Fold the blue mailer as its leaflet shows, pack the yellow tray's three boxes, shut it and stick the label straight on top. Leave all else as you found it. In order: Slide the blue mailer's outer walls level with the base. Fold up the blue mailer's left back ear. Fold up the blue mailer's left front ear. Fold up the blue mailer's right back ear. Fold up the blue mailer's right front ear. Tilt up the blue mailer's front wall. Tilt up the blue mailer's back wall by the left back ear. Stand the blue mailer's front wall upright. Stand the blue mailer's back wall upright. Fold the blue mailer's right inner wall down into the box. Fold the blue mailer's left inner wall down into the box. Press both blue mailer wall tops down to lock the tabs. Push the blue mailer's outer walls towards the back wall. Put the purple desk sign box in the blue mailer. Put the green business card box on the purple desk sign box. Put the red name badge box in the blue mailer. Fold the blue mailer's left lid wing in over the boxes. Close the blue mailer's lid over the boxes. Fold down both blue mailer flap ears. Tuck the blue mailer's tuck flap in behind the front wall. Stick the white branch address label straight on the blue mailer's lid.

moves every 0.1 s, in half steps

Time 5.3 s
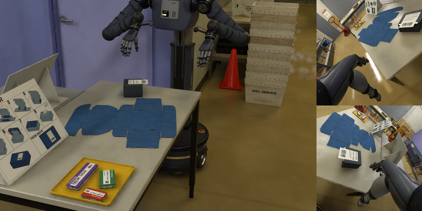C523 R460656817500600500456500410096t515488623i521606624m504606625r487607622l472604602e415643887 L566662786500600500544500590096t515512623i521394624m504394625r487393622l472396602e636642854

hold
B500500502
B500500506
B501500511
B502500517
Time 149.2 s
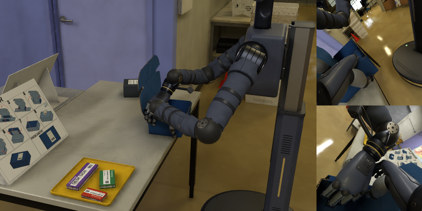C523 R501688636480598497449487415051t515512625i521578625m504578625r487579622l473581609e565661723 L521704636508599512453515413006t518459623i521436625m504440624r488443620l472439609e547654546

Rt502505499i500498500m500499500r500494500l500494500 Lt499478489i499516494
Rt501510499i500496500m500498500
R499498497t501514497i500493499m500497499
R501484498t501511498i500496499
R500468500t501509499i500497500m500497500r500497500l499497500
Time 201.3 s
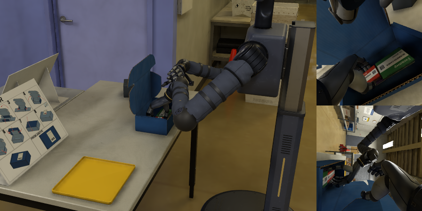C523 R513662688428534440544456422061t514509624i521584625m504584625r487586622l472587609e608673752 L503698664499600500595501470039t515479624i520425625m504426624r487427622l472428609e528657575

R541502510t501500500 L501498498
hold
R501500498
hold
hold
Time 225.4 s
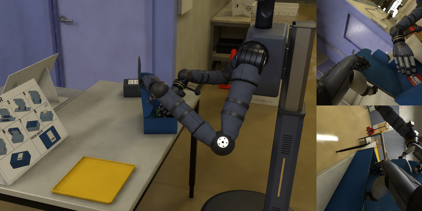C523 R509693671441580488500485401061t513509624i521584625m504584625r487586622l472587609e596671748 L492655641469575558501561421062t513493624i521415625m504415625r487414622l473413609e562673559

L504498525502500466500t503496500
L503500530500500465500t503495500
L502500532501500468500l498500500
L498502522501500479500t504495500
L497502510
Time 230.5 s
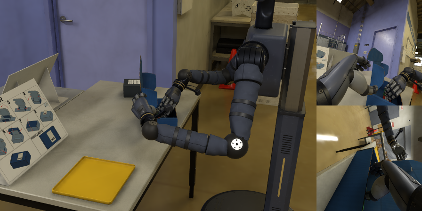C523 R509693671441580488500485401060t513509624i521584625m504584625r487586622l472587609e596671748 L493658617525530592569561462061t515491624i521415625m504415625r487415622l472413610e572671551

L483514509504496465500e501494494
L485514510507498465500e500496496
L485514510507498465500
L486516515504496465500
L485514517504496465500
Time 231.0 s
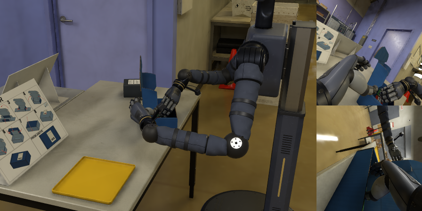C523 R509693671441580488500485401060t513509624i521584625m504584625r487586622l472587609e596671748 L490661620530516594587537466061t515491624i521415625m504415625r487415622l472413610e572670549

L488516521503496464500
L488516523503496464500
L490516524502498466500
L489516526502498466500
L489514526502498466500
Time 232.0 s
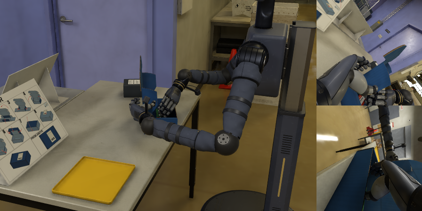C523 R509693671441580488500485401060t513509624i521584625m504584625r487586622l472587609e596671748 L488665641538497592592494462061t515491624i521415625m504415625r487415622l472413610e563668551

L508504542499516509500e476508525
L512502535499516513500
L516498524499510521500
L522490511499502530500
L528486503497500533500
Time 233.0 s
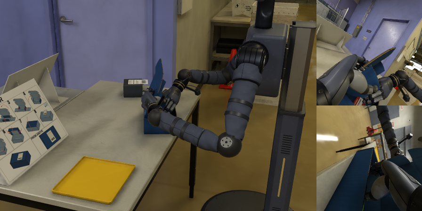C523 R509693671441580488500485401060t513509624i521584625m504584625r487586622l472587609e596671748 L503661649543522588581535452062t515491625i521414626m504414625r487415622l472413610e567672554

L533506510495508532500t501493500i500503500m500502500
L531510514492512530500
L525514517489516526500i500504500m500503500r501501500l500502500e488494497
L517518519487516525500t500496499i500504500m500503500r501501500l500503500
Rt520498501 L513520522486516524500t500496499i500504500m500504500
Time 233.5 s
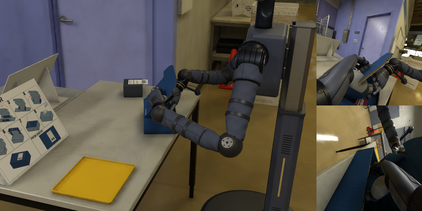C523 R509693671441580488500485401060t513509624i521584625m504584625r487586622l472587609e596671748 L511664651543540581563551441054t515486625i521417626m504417625r488419622l473418610e567672554

L510518522484516523500t500495499i500504499l500503500
L505512515489510514500t500497500m500503500l500503500
Lt500499500i500501500m500502500
Lt499500500i500499500m500501500
L496504502t500501500
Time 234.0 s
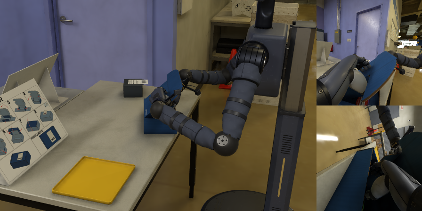C523 R509693671441580488500485401060t512509625i521584625m504584625r487586622l472587609e596671748 L513667654543551574552553433051t515485624i521420625m504419625r488419622l473422610e564671554

Rt520498499 Li500499500
Lt500501500
hold
hold
Rt520497500
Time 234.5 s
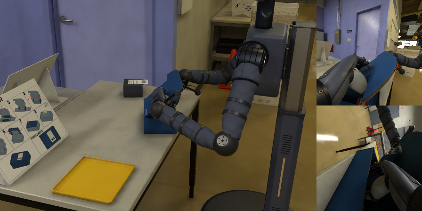C523 R509693671441580488500485401060t513510624i521584625m504584625r487586622l472587609e596671748 L513667654544551574552553433053t515487624i521419625m504419625r488419622l473422610e564671554

R501522503t520490499i500507500m500507500r500507500l500504499 Lm500500501
R501502503t520488499 Lm500500501
R507480504t520487499i500506500l500504499 Lt500501500i500499500m500499500r500498500l500498500
R523458504t517488499l500503499 Lt500503500i500497500m500498499r500497500l500497500
R536442505t511492498 Lt500504500i500495500m500496499r500495500l500496500
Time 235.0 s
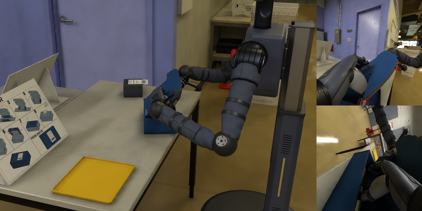C523 R511689672444582486500484401079t531498624i521591625m504591625r487592622l472592608e596670750 L513667654544551574553553433056t515489624i521418625m504417625r488418622l473421610e564671554

R543436507t492501501 Lt500508500i500492500m500493500r500492500l500491500
R548448517498500496500t484505501 Lt500510500i500491500m500491500r500491500l500491499
R561470538502498489500t483506501 Lt500510500i500492500m500491500l500493499
R571488556503494483500t490504500 L501502503i500494500m500495500l500495498
R573494565503494483500 Lt501500500m500500501
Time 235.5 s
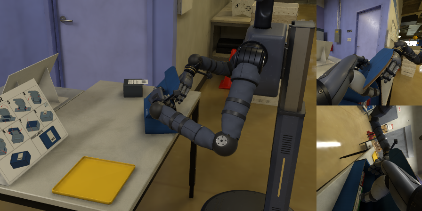C523 R529678681450586486501484401075t515501624i521591625m504591625r487592622l472594608e604664760 L513667654544551574553552433082t515502624i521404625m504405625r488408622l473410609e564671554

R568496570504494481500t499501500e558462555 Lt500495500i500503500m500502500r500505500l499500500
R555496579504494481500e554456553 Lt500490501i500507501m500503500
R537494590504492481500e545450550 Li500507501m500503500
R519494597504492481500 Li500507501m500504500
R508492600504494481500 Li500507500m500502500
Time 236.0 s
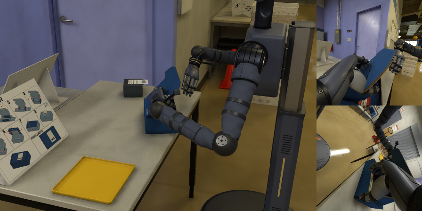C523 R540676704466593486505487401075t515502624i521591625m504591625r487592622l472594608e617652774 L513667654544551574553553433071t515494625i521408626m504408625r488412622l473413610e564671554

R501492600504494481500 Lm500502500r500501500
R499490599506494482500 Li500504500l500499499
R499492599506494482500 Lt500497499i500504500m500502500r500502500l500500499
R496492600506494482500 L503504499495504504500t500498499i500503500m500501500
R490492599504494481500 L508512498485510514500t500500499
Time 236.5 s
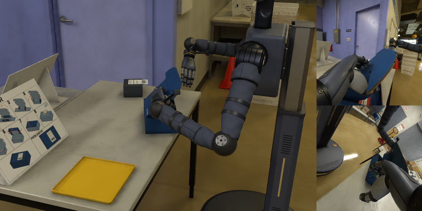C523 R541674731482598488508490401075t515502624i521591625m504591625r487592622l472594608e619643779 L513668654544554572550552431067t515492624i521410625m504410625r488414622l474416610e563671554

R471492585505494480500 L512518495478514522500t500502500i500502500
R439494557506494478500 L514520492476516525500i500501500l499497499
R413494525506492478500 L512520491476516525500t500502500
R400496496507492481500 L511520493475516522500
R416498485506496485500 L511520493475516522500t500504500i499499500m500499500r500493500l500493498
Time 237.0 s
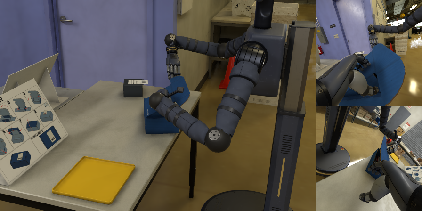C523 R522672741501600491513491401075t515502624i521591625m504591625r487592622l472594608e594642774 L516674652538577551528543414071t515495624i521410625m504409625r488414622l474416611e557665551

R456498488 L510516494474514524500i499498500
L512514495471510525500l499493498
L512514495471510522500l499495498
L509516496471510522500
L508516498471508522500m500503500
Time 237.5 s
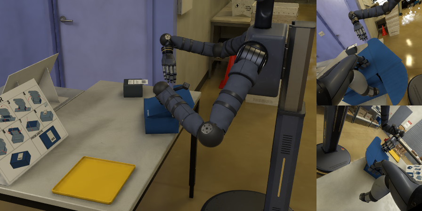C523 R520672740503600492513492401075t515502624i521591625m504591625r487592622l472594608e587641771 L518679649523594525511523403077t515499624i520408625m504406625r488408622l473410609e550659550

R505502480 L508516498471506522500l499497499
R522504439 L508516498470506524500m500504500
R535506407 L507514500476504521500
R536508396501500498500 L504506500488502509500
R530512395500500496500e499522486 Lm500503500
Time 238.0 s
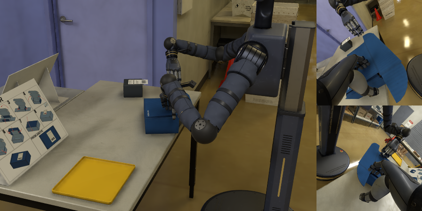C523 R526674721504600493513493401075t515502624i521591625m504591625r487592622l472594608e590646769 L519682649508600505505505400075t515499624i520408625m504408625r488408622l473408608e544657552

R526518394499500490500
R520518416498500487500
R510510455 Lm500501501
hold
hold
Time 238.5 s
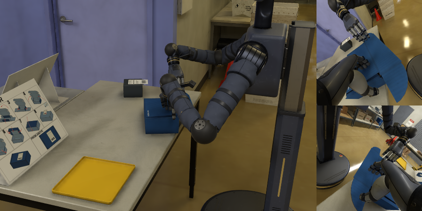C523 R530676706510599493512492401075t515502624i521591625m504591625r487593622l472594608e587650765 L519682649509599505505505400075t515499624i520408625m504410626r488408622l473408608e544657552

Lm499500500
hold
hold
R502514504499498502500 Lm500499500
R504528509499496506500
R504534509498496508500 L503492499m500499500
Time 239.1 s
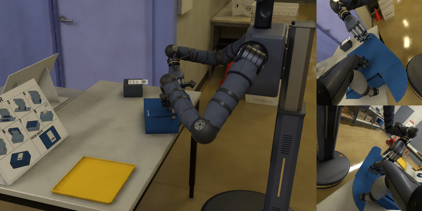C523 R530679707508599492514491401075t515502624i521591625m504591625r487593622l472594608e589651765 L519682648509599505505505400075t515499624i520408625m504409625r488408622l473408608e544657552

R505534508497496505500 L507484500501502503500m500498500
R503522507498498503500 L528484496501504505500m500499500
L553490492501506505500
L566498490503506507500
R501500498 L565504492504506505500
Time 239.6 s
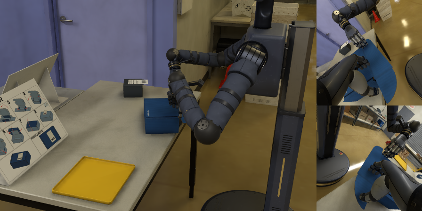C523 R530684708505599491516490402075t515502624i521591625m504592625r487593622l472594608e591653765 L529679647505600507501507400075t515499624i520408625m504408625r488408622l473408608e547656548

L545518494503504502500
R500502500 L520534498504502500500
R499510502487500499500 L505536499516500500500
R500518504472500500500 L502528497528500503500
R501518503464502497500 L502520497536500503500
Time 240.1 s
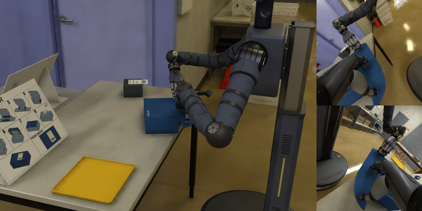C523 R530686708505598481516481403075t515501624i521591625m504592625r487593622l472594608e594655765 L535686647503598519499519402076t514499624i520408625m504408625r488408622l473408608e557655540

R500516500464502495500 L500518500537500501500t501499500
R500518496465500493500 L498516503535498500500
R501518491466500494500t501501501 L496516507535498500500
R500516484464500495500 L496516514538498499500t502499500
R501516479466500494500 L498516520535498500500
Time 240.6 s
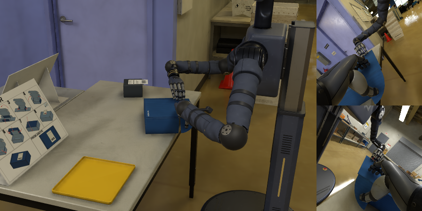C523 R531689705509586450513449415076t514501625i521591625m504591625r487593622l472594608e596662760 L535690649502586550500550414075t514498624i520408625m504408625r488408622l473408608e568654535

R501512482475500495500 L498512520526498499500
R501508487485500498500t502502500 L498508515516500500500
L499504509509500501500
R502500497498500499500
hold
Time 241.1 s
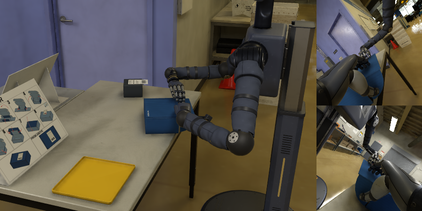C523 R531691702511579439512438422075t515502625i521591625m504591625r487593622l472594608e596665756 L534691653502579562500562421075t516498624i520408625m504408625r488408622l473408608e574661539

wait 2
Lt500499501
R500500500 L502498501
L504498500t499499501
L505498499
hold
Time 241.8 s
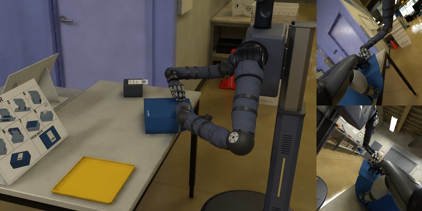C523 R531691702512579439512438422075t516502625i521591625m504591625r487593622l472594608e596665757 L535691652502579562500562421075t515499625i520408625m504408625r488408622l473408608e575661538

Rt500502499 Lt500498500
hold
Lt501498499
R499504497498500508500 L500504500500500507500
R499510495498500520500 L498510499498500520500
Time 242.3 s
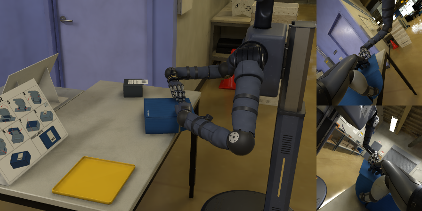C523 R531691702510579439513438423074t516503624i521591625m504591625r487593622l472594608e596665756 L535691652500579562499562421074t515497624i520408625m504408625r488408622l473408608e575661538

R500510496498502522500t499500501 L497510501498500522500
R498508499498502520500 L499506502499502518500
R498506499498500515500t498499501 L500504500498502515500t499500500
R498506499498498515500 L498504499498500515500
R498506499498500515500 L497506501500500516500
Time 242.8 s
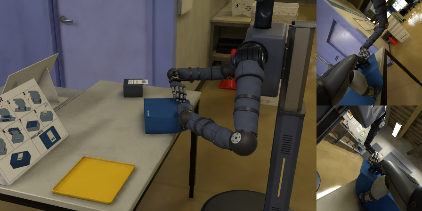C523 R530693701496578437524440424076t515501625i521592625m504592625r487593622l472594608e600667756 L534693652487579560488559420075t516497624i520407625m504408625r488408622l473408608e577661538

R498506499499500513500m500500501e509500505 L499506502501500514500t499500500i501501500
R499506497499500509500 L499504502499500509500
R499504495t499499500 L497504505t498500501i501502501
R500504493t500503500i500496501m500498500r500494500l500495502 L496504507m501501500
R499504490t500507501i499495501m500497500 L496504507502500501500
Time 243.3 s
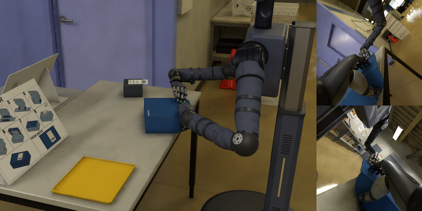C523 R530693701490577437528441424078t515500625i521593625m504592626r487592622l472594608e601667757 L534693653481577560484558420077t516499624i521407625m504408625r488408622l473408608e578662539

R499504490500500500500 L498504508
R499504490t500508501 L498504508
R499504490i500498500m500499500 L498502508t499496500
R500506488 L498504508501500498500
R500506488t501508500 Lt500493500i499501500
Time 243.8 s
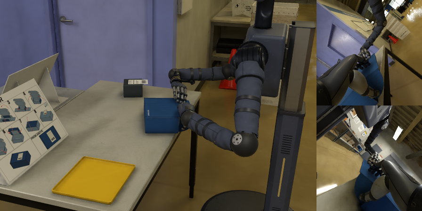C523 R530693700490577436528441424075t515500625i521590626m504590625r487587622l472589609e601667756 L534693654481577561484559421080t514503624i521408626m505408625r488408622l473408608e578663540

hold
L497504505t500490501
Rt500509501
R499506495t500508501 L498502503t501489501m499500500
R499506497t500506501i500501500m500501500 L498502499t501488501i500501500
R500504500499500497500t500505501 L499502497501500498500t501488501
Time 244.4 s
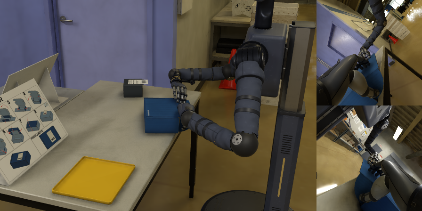C523 R530693700490577437528441424076t515500624i521590625m504590625r487587622l472589609e601667756 L534693654481577561484559421079t514502624i521408626m504408625r488408622l473408608e578663539

R499504502t500504501 L499502497499500497500t501488501
R500504504502500497500t500505500i500499500 L500500496t501489501i500503500
R500502504t501507500i500496500m500498500 L501500494499500497500t501489501i500504500
R500502507503500499500 L501500494i500505500m501502500
R500502507i500494501m500496500r500499500l500499500 L500498496498500499500t501493500
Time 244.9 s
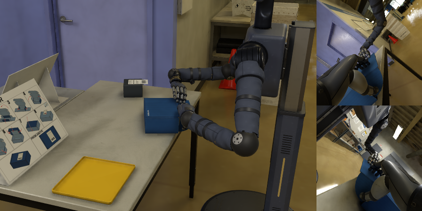C523 R530693701491577437527441424073t515504625i521592625m504592625r487587622l472589609e601667757 L534693652482578560485558420072t515494625i521407625m504407625r488408622l473408608e578662538

R500500507503500499500r500498500l500498500 L502498497496500500500t501495500m501502500
R500500507504500500500t500501500 L500500496t501497500i500504500m500502500
R500504504502500504500t499499500i500496500m500498500 L499502497497498505500t501500500
R499506502501502510500t500498500i500497500 L498504499498498511500t500501500
R497506501499502513500t500495500i500500499m500501500r500507500l500507498 L497504501499500513500t500502500i500503501
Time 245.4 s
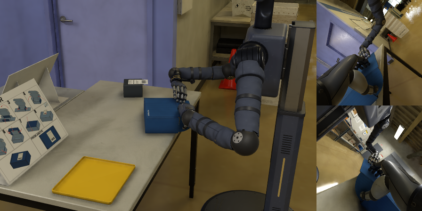C523 R530693702488578438529443423071t515506625i521592625m504591625r487585622l473587609e602667757 L534693651479578558483556419069t516492625i521408625m504408625r488408622l473408608e578660537

R497508501498500515500 L497506501499502513500t500503500
Ri500499500 L497506501500500512500t500504500
R498504499501500505500i500498501m501500500 Lt500504500
R498502499502500501500m501499500
Ri500497501 L497504501498500499500
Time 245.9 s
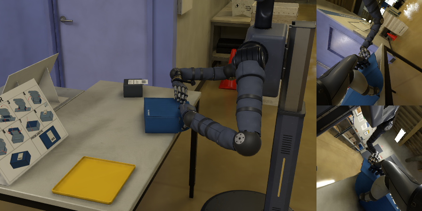C523 R529694702482576437533445424077t515502625i521594625m504593625r487592622l473593608e603667757 L534693651473576559479555419073t516496625i521408625m504409625r488408622l473408608e580661537

Lt499501500m499500500
Ri500496501
hold
R498500499501500491500m500498500 L497500501501500491500
R498498499502500480500i500496500 L497498501501500479500m501500500
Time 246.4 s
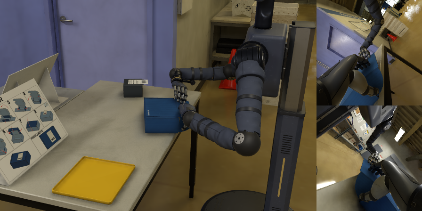C523 R529694702486577437531443424076t515501625i521592626m504592625r487592622l473593607e602667757 L534693652477577559481556420074t515498625i521409626m503409625r488408622l473408608e579661537

R496496500503500472500i500496500m500499500 L495496501500498472500
R497494501504500470500 L497494501501498470500i500501500
R497494501503500472500 L499492502503500472500
R497494501503500472500m499500500 L498494503503500472500
R498496499501500479500 L498496503502500480500
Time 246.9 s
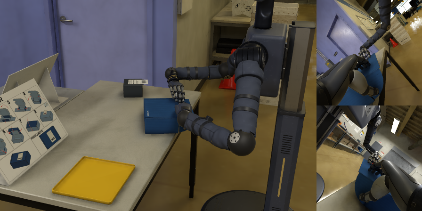C523 R529692702507579439515439422075t515501625i521590626m504592625r487592622l473593607e596665756 L534692652498579561497561420074t515498625i521410626m504409625r488408622l473408608e575661538

Li500499500
R502500497t500501500i499499500 L501502503t501500499
R502500497498500503500i499500500 L501502503501500503500i500498500
R499502497
Rt500502500i500501500
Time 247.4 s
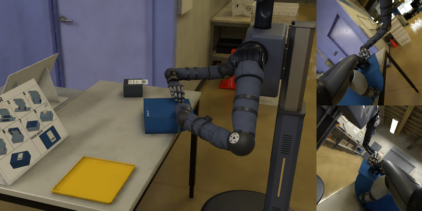C523 R530692702507578438515438423075t515501625i521590626m503592625r487592622l473593607e596665756 L534692652498579561497561421075t515499624i521409626m504409625r488408622l473408608e575662539

Lt500499500
Lm499499500
Ri500501499 Lt500499501
R503502499500500504500 L502502501501500503500
R504502498499500509500 L503502499501500510500t500498501
R504504498499500513500t499502499i500501500m501500500 L503504499499500513500
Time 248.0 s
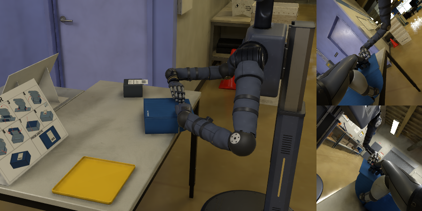C523 R530692701504578438518438423075t515502624i521591625m503592625r487592622l473593607e597666756 L534692652494579561494561421075t515498625i521408625m503408625r488408622l473408608e576662539

R501506498500500516500 L501504498498500515500m501500500
R498506499499500513500i501501501 L500504500498500515500
R498506499499500513500t499501500 L497506501499500513500i500501500
R499506497500500516500 L497506501498500515500
R499506497500500516500t499500501i500499501e510498503 L498506499498500515500m500501500
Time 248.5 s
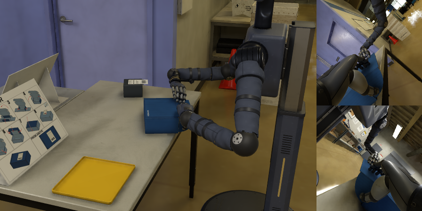C523 R529693701492577437526441424076t515502624i521593625m504592625r487592622l473593607e600667756 L534693652483578560486558420075t516498625i521407625m504407625r488408622l473408608e578662539

R499506497 L499506502500500512500i500502500
R499506495501500503500i500498501m500499501 L497504505
R498506492i500497500 L497504505500500500500t499499499m499501500
R498506492500500500500 L496504507i500502500
R499506490 L496504507
